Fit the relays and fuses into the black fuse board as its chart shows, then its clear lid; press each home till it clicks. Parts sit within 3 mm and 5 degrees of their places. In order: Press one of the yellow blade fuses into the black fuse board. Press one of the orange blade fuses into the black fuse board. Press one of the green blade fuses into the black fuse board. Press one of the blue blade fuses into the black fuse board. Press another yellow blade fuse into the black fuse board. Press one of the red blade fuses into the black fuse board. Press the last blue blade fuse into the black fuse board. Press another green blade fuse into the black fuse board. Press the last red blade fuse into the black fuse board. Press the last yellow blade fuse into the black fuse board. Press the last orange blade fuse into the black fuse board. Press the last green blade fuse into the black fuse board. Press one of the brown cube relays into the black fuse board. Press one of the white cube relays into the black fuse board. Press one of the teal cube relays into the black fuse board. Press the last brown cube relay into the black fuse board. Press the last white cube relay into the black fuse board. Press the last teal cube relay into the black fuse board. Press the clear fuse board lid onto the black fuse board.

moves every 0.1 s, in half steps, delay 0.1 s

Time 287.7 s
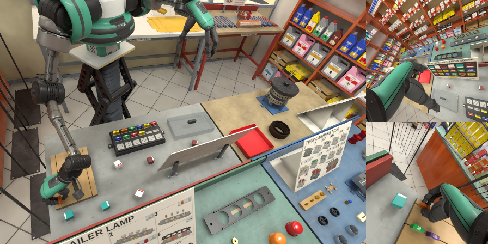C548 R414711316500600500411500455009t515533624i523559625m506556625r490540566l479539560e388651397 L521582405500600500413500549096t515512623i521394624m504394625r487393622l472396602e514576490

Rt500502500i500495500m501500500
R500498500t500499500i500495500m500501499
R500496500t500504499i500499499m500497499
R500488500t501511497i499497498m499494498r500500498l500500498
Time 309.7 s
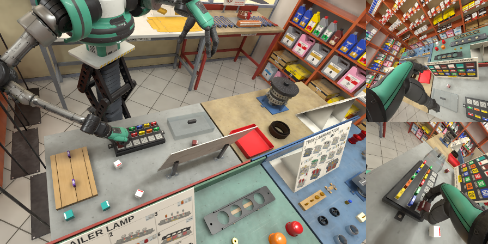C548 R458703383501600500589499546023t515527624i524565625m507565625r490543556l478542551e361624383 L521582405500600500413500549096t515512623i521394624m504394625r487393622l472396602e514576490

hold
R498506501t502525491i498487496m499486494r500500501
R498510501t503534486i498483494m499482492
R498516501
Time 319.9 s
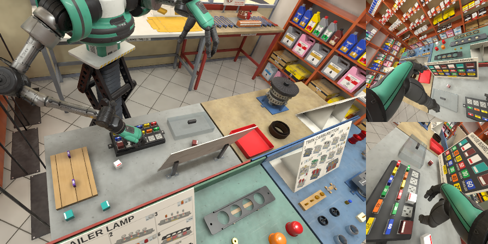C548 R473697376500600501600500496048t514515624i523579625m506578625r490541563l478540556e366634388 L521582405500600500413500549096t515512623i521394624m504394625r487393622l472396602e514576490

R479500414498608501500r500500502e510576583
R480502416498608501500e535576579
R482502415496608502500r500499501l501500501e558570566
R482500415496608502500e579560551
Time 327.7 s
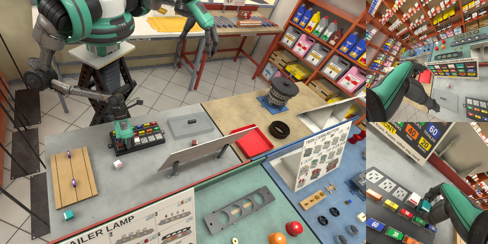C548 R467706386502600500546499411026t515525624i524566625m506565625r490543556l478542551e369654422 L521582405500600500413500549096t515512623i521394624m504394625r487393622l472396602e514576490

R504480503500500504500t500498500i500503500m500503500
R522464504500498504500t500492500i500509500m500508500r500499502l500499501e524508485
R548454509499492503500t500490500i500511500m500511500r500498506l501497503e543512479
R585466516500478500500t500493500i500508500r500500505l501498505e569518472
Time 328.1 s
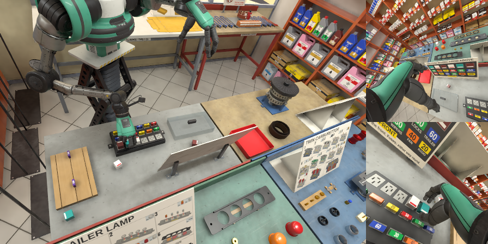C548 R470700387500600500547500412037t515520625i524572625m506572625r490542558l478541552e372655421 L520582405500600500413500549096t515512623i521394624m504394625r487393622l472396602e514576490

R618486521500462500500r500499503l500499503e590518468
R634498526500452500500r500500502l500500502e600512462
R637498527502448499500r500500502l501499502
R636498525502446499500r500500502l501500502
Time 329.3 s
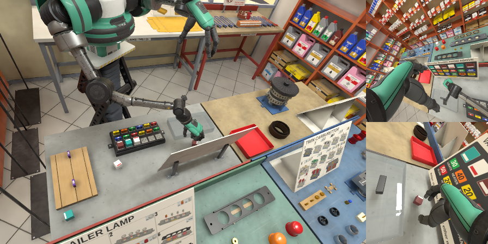C548 R547698401499600500599501489048t515515625i524578625m506578625r490540566l479539559e436645405 L521582405500600500413500549096t515512623i521394624m504394625r487393622l472396602e514576490

R523532506
R504524503
R500510500499500498500
hold
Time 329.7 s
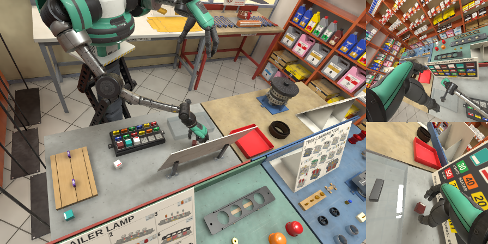C548 R552703402500600500600500492048t515515625i524578625m506578625r490540566l479539559e445640408 L521582405500600500413500549096t515512623i521394624m504394625r487393622l472396602e514576490

hold
R502512499t500503500i500497500m500497500
R505526497t500505500i500495500m500495500
R505534497500502500500t500505500m500495500
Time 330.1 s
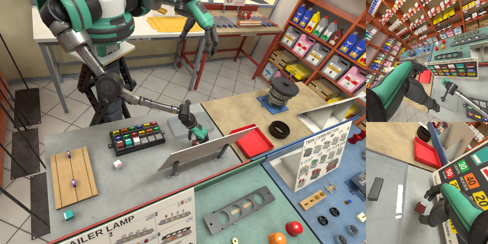C548 R552705402500600500600500492045t515516625i524576625m506576625r490540566l479539559e446640409 L521582405500600500413500549096t515512623i521394624m504394625r487393622l472396602e514576490

R504532498t500505500i500495500m500495500
R499524498t500505500i500495500m500495500
R500516500t500505500i500495500m500495500
Rt500505500i500495500m500495500
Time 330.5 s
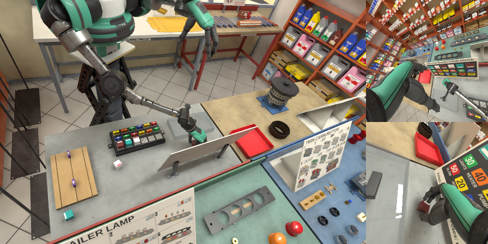C548 R553711401500600500600500491032t515522625i524570625m506570625r490540566l479539559e449638411 L521582405500600500413500549096t515512623i521394624m504394625r487393622l472396602e514576490

R500502500t500505500i500495500m500495500
Rt500505500i500495500m500495500
Rt500502500i500499500m500499500
Rt500508498i499498499m500497498
R498500501t501515496i499495498m500494497r500500497l501501498
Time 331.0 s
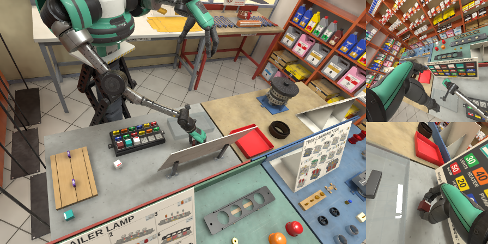C548 R553712401500600500600500491025t515525625i524565626m506565626r490540566l479539559e449637412 L521582405500600500413500549096t515512623i521394624m504394625r487393622l472396602e514576490

R500496500t501518495i499492498m500492497
R500488500t501517495r500500497l501500497
R500464500t501517495i499491498m499491497r500500497l500500498
R496440497500496500500l500500498
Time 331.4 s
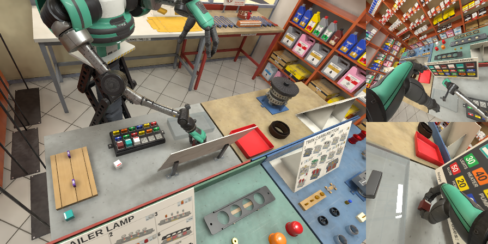C548 R553711401500600500600500491023t515528624i524566625m507566625r490540563l479539557e449638411 L521582405500600500413500549096t515512623i521394624m504394625r487393622l472396602e514576490

R480416488500480500500r500500497l500500498
R456412476500458500500
R424440459501438502500r500501497l500501498
R399474447503426501500
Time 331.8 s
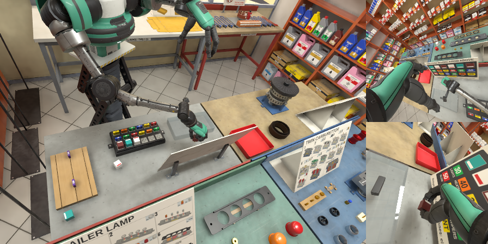C548 R549696399500600499600500505023t515528624i524565625m506565625r490540560l479539554e441640403 L521582405500600500413500549096t515512623i521394624m504394625r487393622l472396602e514576490

R387494440503422501500
R388502440503420501500r500501498l500501498
R398524445502422504500
R415548455502428504500
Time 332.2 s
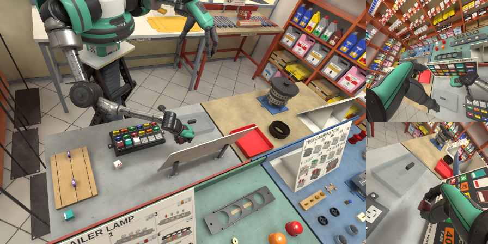C548 R527693388501600499583500555023t515528624i524565625m506565625r490541557l478541552e427640390 L520582405500600500413500549096t515512623i521394624m504394625r487393622l472396602e514576490

R447566474503446501500i499491497r499502499l500501499
R478572489503468501500
R493564499
R498544501
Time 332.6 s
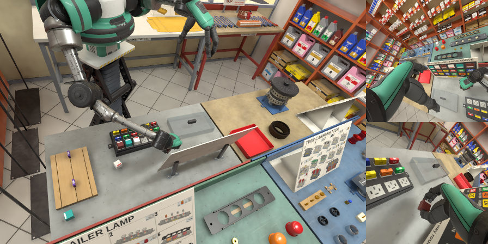C548 R515705382500600500556500583023t515527624i524565625m506565625r490543556l478542551e430638389 L521582405500600500413500549096t515512623i521394624m504394625r487393622l472396602e514576490

R498526501
R500514500
hold
hold
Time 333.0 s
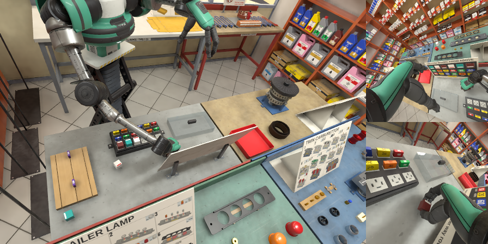C548 R515712382500600500555500583023t515527624i524565625m506565625r490543556l478542551e433638392 L521582405500600500413500549096t515512623i521394624m504394625r487393622l472396602e514576490

hold
Rt501513497i499494499m500493498
Rt500505499i500498499m500498499
Rt500499500i500501500m500501500
Rt500499500i500501500m500501500
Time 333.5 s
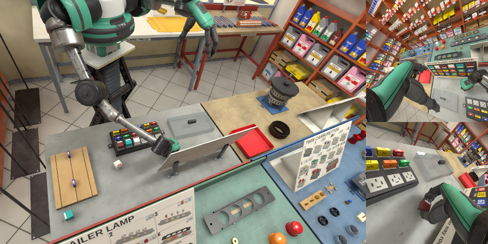C548 R515712382500600500555500583024t515526625i524566625m506566625r490543556l478542551e433638392 L521582405500600500413500549096t515512623i521394624m504394625r487393622l472396602e514576490

Rt500498500i500502500m500502500
Rt500498500i500502500m500502500
Rt500495500i500505500m500506500r500499501l500499501
Rt500490500i500510500m500510500r500499502l501497503
Rt500492500m500509500r500498506l500499504
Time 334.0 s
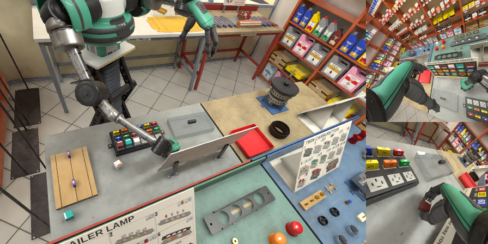C548 R515712382500600500555500583031t515523625i524569625m506570625r490543556l478542551e433638392 L521582405500600500413500549096t515512623i521394624m504394625r487393622l472396602e514576490

Rr500499504l501498504
Ri500502500r500499507l501499505
hold
Rr500499503l500501503
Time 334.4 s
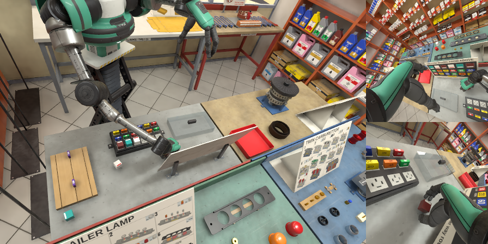C548 R515712382500600500555500583048t515515625i524578625m506578625r490541563l479539557e433638392 L521582405500600500413500549096t515512623i521394624m504394625r487393622l472396602e514576490

R500496500r500500502l500500502
R500492500
R500486500
R500482500500504500500
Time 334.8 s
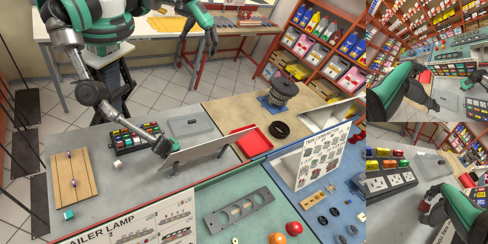C548 R515712382500600500555500583048t515515625i524578625m506578625r490540566l478539560e433638392 L521582405500600500413500549096t515512623i521394624m504394625r487393622l472396602e514576490

R499480498500526500500
R499480498500550500500
R497486499500574500500
R498492501499590498500
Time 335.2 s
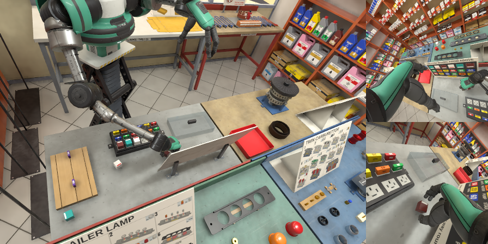C548 R515708382500600500569500572048t515515625i524578625m506578625r490541566l478539560e425641390 L521582405500600500413500549096t515512623i521394624m504394625r487393622l472396602e514576490

R499496503499596498500
R501496502499596498500
R502498504499596498500
R502498504499598498500
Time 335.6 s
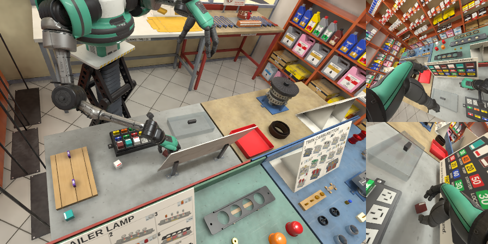C548 R515707382499600500599501515048t515515625i524578625m506578625r490541566l478539560e410647392 L520582405500600500413500549096t515512623i521394624m504394625r487393622l472396602e514576490

R501498502499598498500
R500498500498598501500
R499498503498598501500
R499498503498598501500e551512557
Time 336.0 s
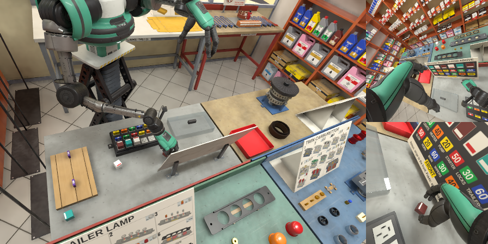C548 R515706382500600501586500448048t515515625i524578625m506578625r490541566l478539560e409655405 L521582405500600500413500549096t515512623i521394624m504394625r487393622l472396602e514576490

R499500503499598503500e560492520
R502498499499598503500e571478494
R500498500499598503500e583468490
R499496498497598504500e591466508
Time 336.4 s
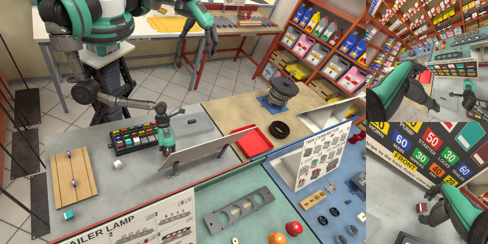C548 R515706382501600501532501405048t515515625i524578625m506578625r490541566l478539560e420655411 L521582405500600500413500549096t515512623i521394624m504394625r487393622l472396602e514576490

R500494500497598504500
R499496503499594503500
R494492506499572503500
R489490506499546503500e537474505
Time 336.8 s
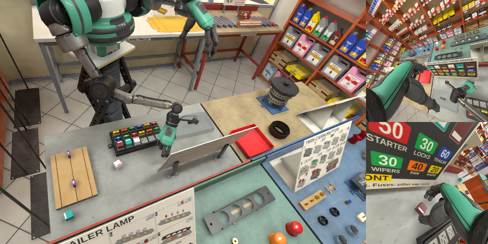C548 R515705381501600500465500406048t515515625i524578625m506578625r490541566l478539560e439648416 L521582405500600500413500549096t515512623i521394624m504394625r487393622l472396602e514576490

R490492503501522502500
hold
hold
hold
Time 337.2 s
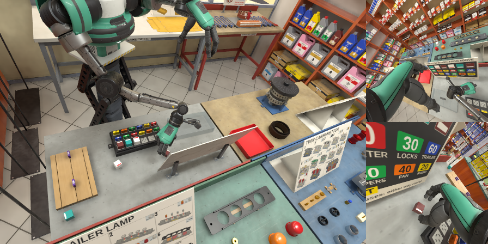C548 R514704382501600500446500416048t515515625i524578625m506578625r490541566l478539560e443645416 L521582405500600500413500549096t515512623i521394624m504394625r487393622l472396602e514576490

R503512501t500503500i500497500m500497500
R504524500500502500500t500505500i500495500m500495500e513488495
R504530498500504500500t500505500m500495500e516484492
R501528497t500505500i500495500m500495500e513486491
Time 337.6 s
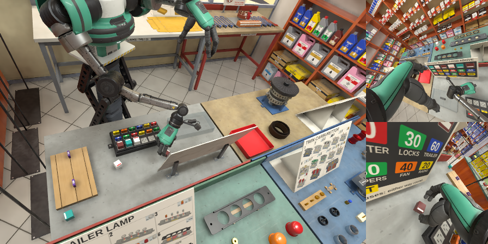C548 R514707382500600500445500417041t515518625i524574625m506575625r490541566l478539560e445643416 L521582405500600500413500549096t515512623i521394624m504394625r487393622l472396602e514576490

R499522498t500505500i500495500m500495500e508492494
R500514500t500505500i500495500m500495500e503494494
Rt500505500i500495500m500495500
Rt500505500i500495500m500495500
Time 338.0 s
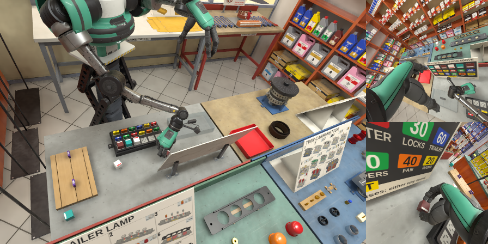C548 R514711382500600500444500417031t515524625i524569625m506569625r490541566l478539560e446641415 L521582405500600500413500549096t515512623i521394624m504394625r487393622l472396602e514576490

Rt500505500i500495500m500495500
R499500498t500502500i500499500m500499500
Rt500509497i499497499m500497498r500500499l501500499
Rt501516495i499495498m500494497r500500497l501500497
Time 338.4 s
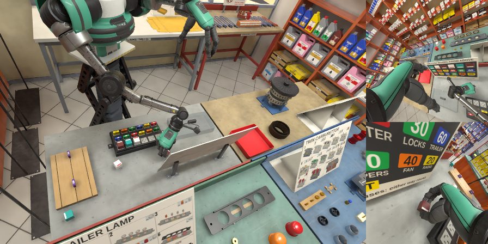C548 R514711382500600500444500417025t515525625i524566626m506566626r490541566l478539560e447641414 L521582405500600500413500549096t515512623i521394624m504394625r487393622l472396602e514576490

R500496500t502519495i499492498m500492497
R500488500t502517496r500500497l501500497
R500466500i499491498m499491497r500500497l501501497
R498444501500496500500t501516495
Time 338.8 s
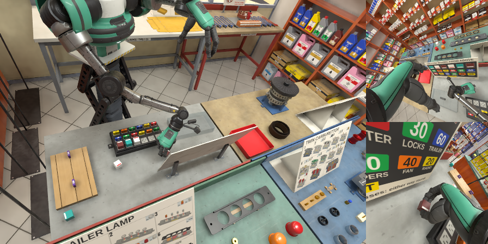C548 R514710381500600500444500417023t515528624i524566626m507566625r490540563l479539556e446641414 L521582405500600500413500549096t515512623i521394624m504394625r487393622l472396602e514576490

R488428507500478500500r500500497l500500498
R473426512500456500500l500500498
R450442522500438500500r500501497l500500498
R429468533501422502500
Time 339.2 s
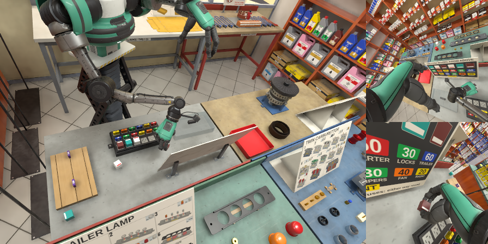C548 R511695383501600500463500407023t515528624i524566626m506566625r490540559l479540553e437646409 L521582405500600500413500549096t515512623i521394624m504394625r487393622l472396602e514576490

R413488542501412502500r500501498l500501499
R405498544499408503500
R413510542501418502500
R428526536501436502500r500501499l500501499
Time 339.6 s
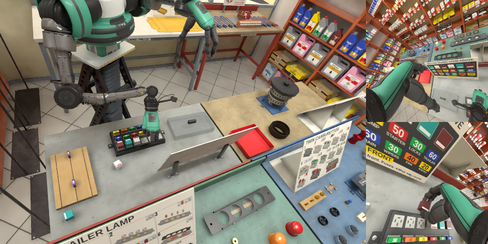C548 R493693391500600499523499403023t515528624i524565626m506566625r490541557l478541552e408652398 L520582405500600500413500549096t515512623i521394624m504394625r487393622l472396602e514576490

R454534525501460502500
R477536512502482499500
R496526505t502517495r499501499
R501514502
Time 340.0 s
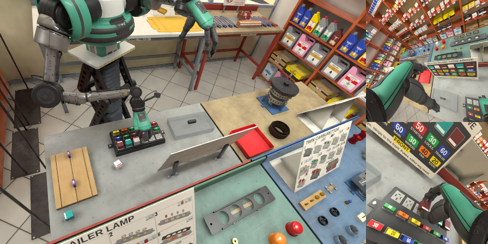C548 R485700395500600500546500411023t515528624i524565626m506566625r490542556l478542551e391648393 L521582405500600500413500549096t515512623i521394624m504394625r487393622l472396602e514576490

hold
hold
hold
hold
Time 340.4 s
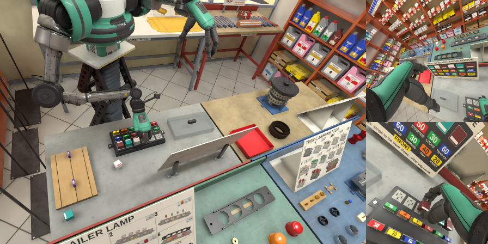C548 R485701396501600500546500411023t515528624i524565626m506566625r489543556l478542551e391648393 L521582405500600500413500549096t515512623i521394624m504394625r487393622l472396602e514576490

R496502500496502497500
R493504499494502492500
R494506501
R496508502
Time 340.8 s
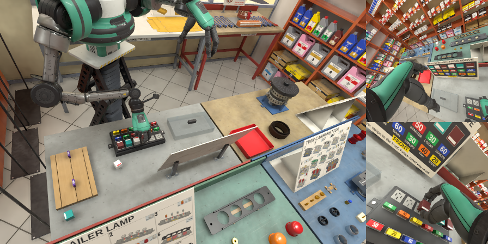C548 R484701395504600497545496411023t515528624i524565626m506566625r489543556l478542551e389648394 L521582405500600500413500549096t515512623i521394624m504394625r487393622l472396602e514576490

R498512501
R500514500
R500510500
hold
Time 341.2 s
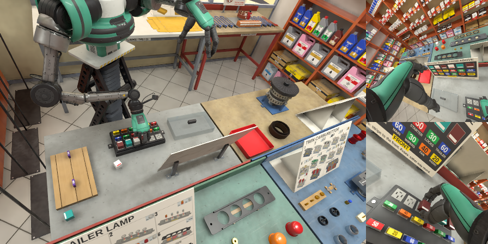C548 R484703396504600497545496411023t515528624i524565626m506566625r489543556l478542551e389649394 L521582405500600500413500549096t515512623i521394624m504394625r487393622l472396602e514576490

hold
R499506498t502520494i498489497m500490496
R499510498t503531488i497484494m499485493
R500516500t504535485i497482493m499483492
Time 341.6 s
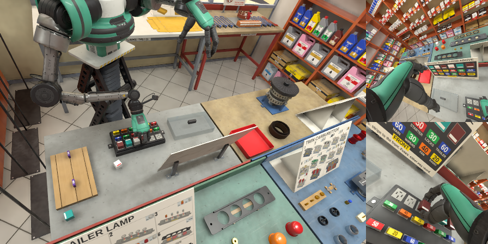C548 R484704396504600497545496411022t515528624i523565625m506565625r489543556l478542551e389649394 L520582405500600500413500549096t515512623i521394624m504394625r487393622l472396602e514576490

R500520500t504536485i498481493m499483493
R497524499
R496528497
hold
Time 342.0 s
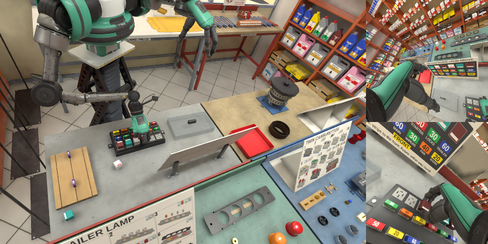C548 R485706396505600497545495411022t515528624i524565625m506565625r489543556l478542551e389649395 L520582405500600500413500549096t515512623i521394624m504394625r487393622l472396602e514576490

R497520499i497483494m500483493
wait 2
R497512499t502519494i499491497m499491497
R497504499t500499500i501500500m499500500
R497500499i501500500m500501500
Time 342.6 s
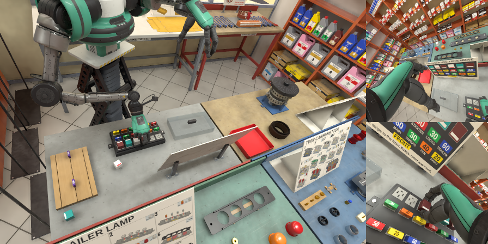C548 R485706396505600497545496411023t515528624i523566625m506566625r489543556l478542551e389649395 L520582405500600500413500549096t515512623i521394624m504394625r487393622l472396602e514576490

R499496498t500498500i500501500m500501500e502496492
R499490498502500504500t500499500i500502500m500501500
R498480496505498509500t500498500i500502500m500502500
R491466487504484507500t500492500i500508500m500508500r500500503l500499503
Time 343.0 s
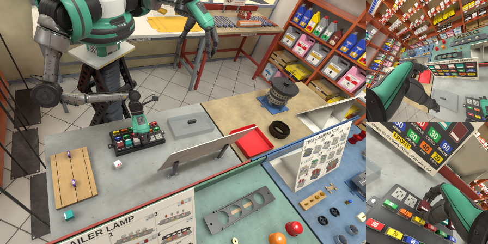C548 R484704395502600498545498411028t515525624i524568625m506568625r489543556l478542551e389649394 L521582405500600500413500549096t515512623i521394624m504394625r487393622l472396602e514576490

R483456473502462504500t500490500i500510500m500510500r500499504
R477466465501434502500r501497505l501498506
R475484466500410500500m500504500r500498505
R475496466502398499500t500499500r500500504l500500503
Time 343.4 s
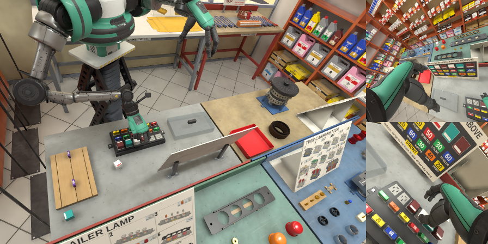C548 R481698390499600499572500431047t515516624i524578625m506577625r490540561l478540556e383640385 L521582405500600500413500549096t515512623i521394624m504394625r487393622l472396602e514576490

R476498468503398501500r500501503l500500502
R480496472502412499500r500500502e491396448
R485498476502428499500e506418460
R486498478502438499500r500499501l501500501e512436471
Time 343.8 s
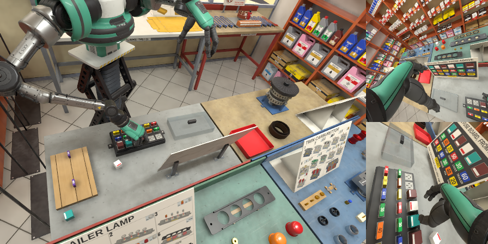C548 R476697385499600499600501491048t515515624i524578625m506578625r490541565l478539559e376617372 L520582405500600500413500549096t515512623i521394624m504394625r487393622l472396602e514576490

R486500478502442499500r500500501e513458482
R487498475502444499500
R489500479500446500500
R488500482500446500500
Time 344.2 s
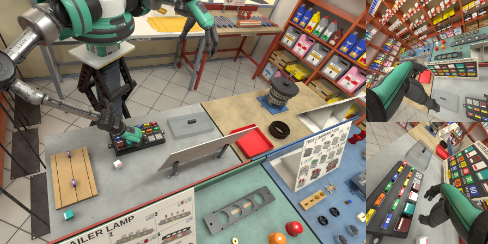C548 R473697380500600500595500531048t515515624i524578625m506578625r490540566l479539559e378608367 L521582405500600500413500549096t515512623i521394624m504394625r487393622l472396602e514576490

R485500481501434502500
R483500477501420502500
R481498474503408501500
R480500470503400501500
